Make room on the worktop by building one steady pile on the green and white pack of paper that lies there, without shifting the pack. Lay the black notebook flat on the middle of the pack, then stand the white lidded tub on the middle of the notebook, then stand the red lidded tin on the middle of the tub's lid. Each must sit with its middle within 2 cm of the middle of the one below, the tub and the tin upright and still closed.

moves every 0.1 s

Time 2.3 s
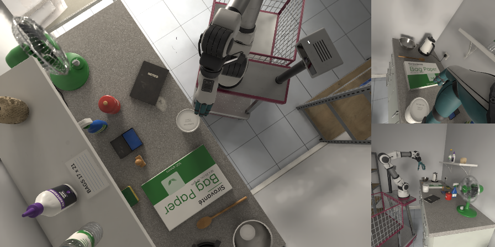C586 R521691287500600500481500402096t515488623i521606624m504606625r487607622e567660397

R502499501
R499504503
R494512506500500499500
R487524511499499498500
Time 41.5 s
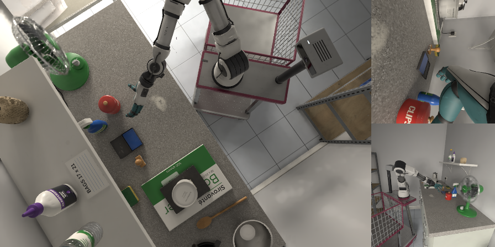C586 R433754296419559493509500400096t515472614i521621614m504622616r487622611e511676401

R494504500t500505504i500495504m500495504r500496503e489509502
R485510499e478520505
R475517498t500504503i500494504m500495504r500496503e468531507
R470521498i500494503m500495503r500496503e464539508
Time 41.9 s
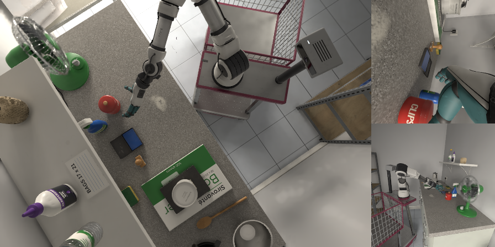C586 R426759295419559493509500400096t515476617i521616618m504617620r487618614e503684403

R468523498t500502500r500496503e464543507
R471520498t500502500r500496503e470540505
R473518499t500503501i500501499e475535503
R476517499t500505502i500498501m500497501e479527499
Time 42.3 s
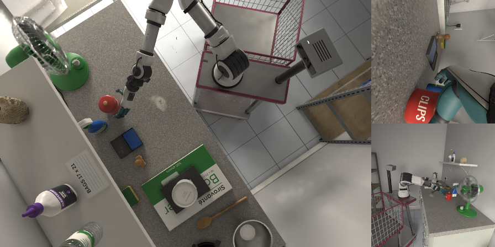C586 R413769294420559493509500400096t515479618i521612620m504613622r487614618e489700405

R480514499t500500501i500500501m500499500
R485509499t500503501i500499500m500498500
R493504500t500511503i500494502m500497500
Rt501500500i500501500m500501500
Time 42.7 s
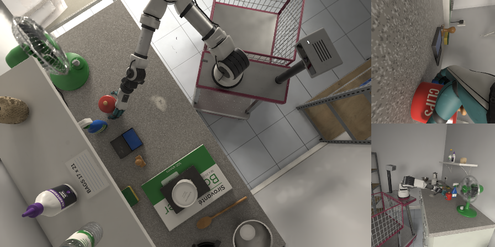C586 R406774293419559493509500400096t515482620i521611620m504611622r487613618e484706403

R501498501t500497499i500502500
Rm500503500
Rt500502502i500494503m500495503r500494503
Rt500510505i500488505m500488504r500487504
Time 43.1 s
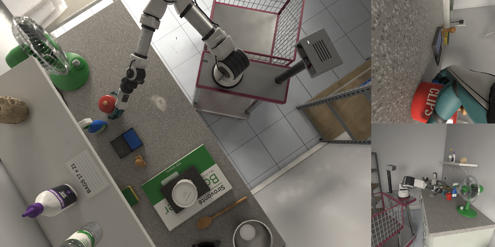C586 R406774293419559493509500400096t515482619i521612621m504612622r487613618e484706404

Ri500488504m500488503r500488503
Rt500511503i500490502m500489501r500489501
Rt500509501i500487500m500489500r500488500
Rt500512500i500489500m500489500r500488500
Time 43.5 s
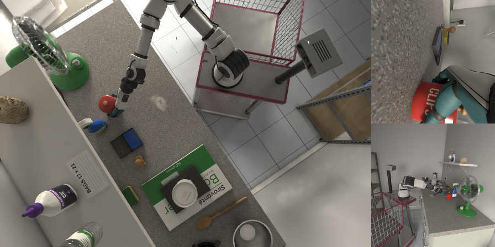C586 R406774293419559493509500400084t515496625i521595626m504596626r487596622e484706404

Rt500510500i500490500m500498500r500490500
Rt500506501i500498500m500500499r500499500
Rt500522502i500491501m500496500r500498500
Rt500537499i499483500m500490499r500496500
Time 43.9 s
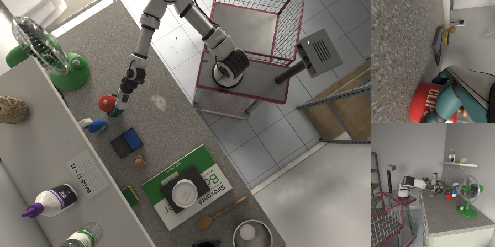C586 R406774293419559493509500400079t516498625i521591625m504593625r487592622e484706404

Rt501540498i499479500m500489500
Rt501540497i499478499m500487499r501494500
hold
hold
Rm501488499
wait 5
R501497501
R502490501
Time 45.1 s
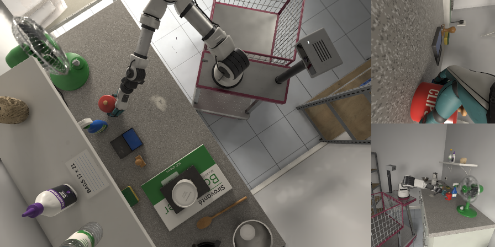C586 R406774293419559493509500400077t516499625i521590626m504593625r487592621e484706403

R502482501
R505474500
R508471501
R508474502
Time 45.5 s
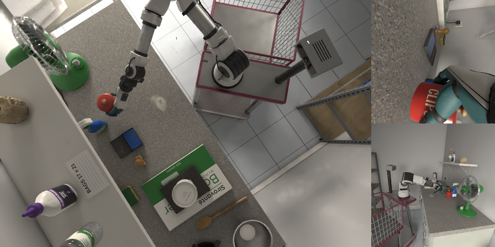C586 R407765293419559493509500400077t516499625i521590626m504593625r487592621e489696402

R506481501
R504489500
hold
hold
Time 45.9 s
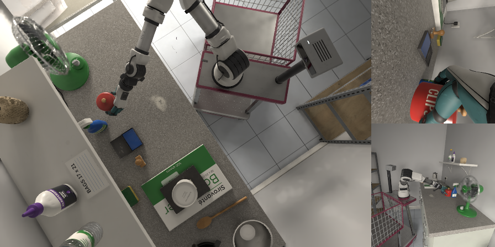C586 R409760293419559493509500400077t516499625i521590626m504593625r487592621e492692400

hold
Rt499539497
R503497500
R509495493
R517492483
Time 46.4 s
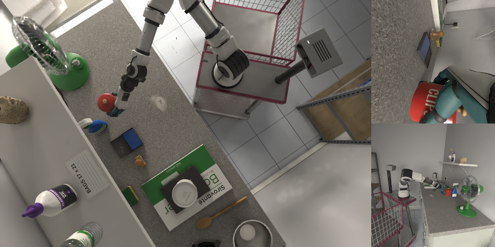C586 R411759291419559493509500400077t516499625i521590626m504593625r487592621e492692400

R526487472500499500500e496492487
R535484463e495488481
R539483458e493487477
R541482456500499500500e492486473
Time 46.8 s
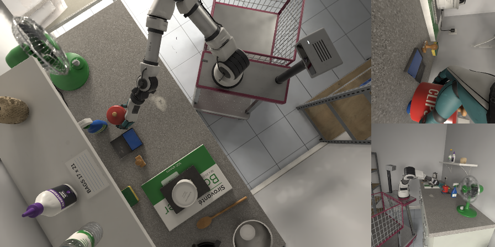C586 R426753274420559492510500400077t516499625i521590626m504593625r488592621e490687393

R541482456e493485469
R542482455e494483465
R541482456500499501500e495483463
R542482455500498501500e497482460
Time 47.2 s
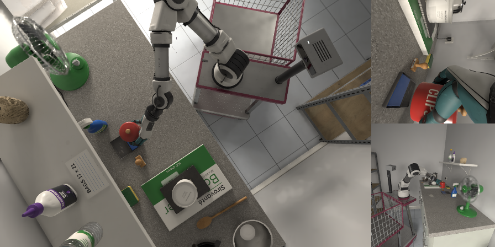C586 R441747257420559491511500401077t516499625i521590626m504593625r488592621e487680378

R541482456e500482458
R541481456499499500500e502482457
R542481455
R542482456500499500500
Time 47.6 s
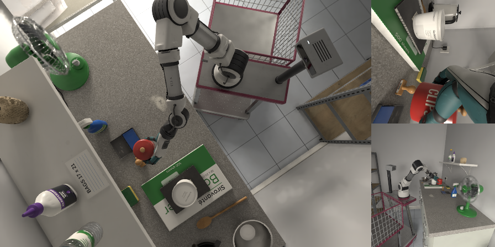C586 R461740235420559490513500401077t516499625i521590626m504593625r488592621e489672359

R542482455500498500500
R542482455t498539497
R541482456
R542481455500499500500
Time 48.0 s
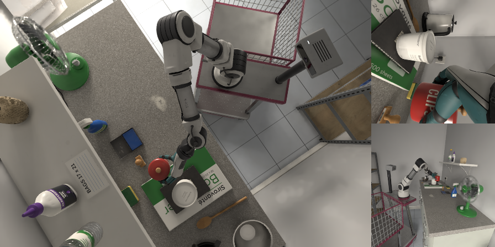C586 R479733216420559489514500401077t515499625i521590626m504593625r488592621e493666338

R541482456
R542481455499498500500
R540482458
R538484460
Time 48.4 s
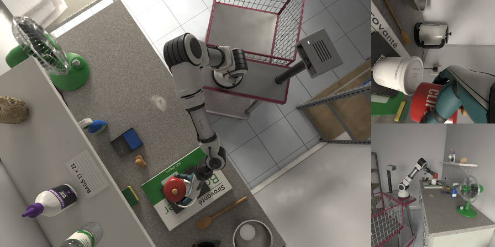C586 R496726197420559487515500401077t515499625i521590626m504593625r488592621e499665319

R531490469500499501500
R522498478
R512511488
R506521495
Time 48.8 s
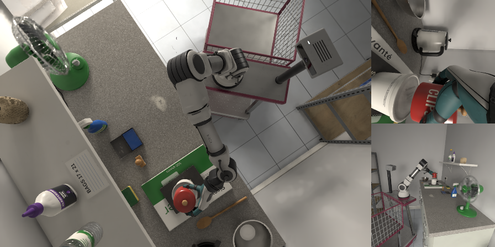C586 R504728188420559487516500401077t515499625i521590626m504593625r488592621e502667306

R503521500
R502513501
R502505501
R501501501
